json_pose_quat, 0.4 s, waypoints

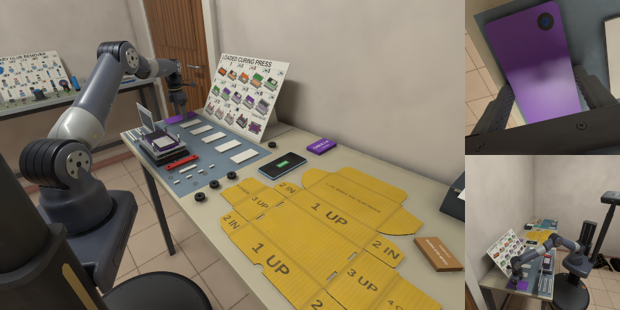R 667 -218 18, 0 0 -100, -86 -51 0, 76. Base. Camera -473 -384 445, 86 -5 -51, -10 -99 -7
{"arm": {"position": [0.667, -0.218, 0.018], "rotation": [0.000, 0.868, -0.497, 0.001], "gripper": 0.076}, "base": [0.000, 0.000, 0.000]}

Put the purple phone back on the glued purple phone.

{"arm": {"position": [0.667, -0.217, 0.018], "gripper": 0.072}}
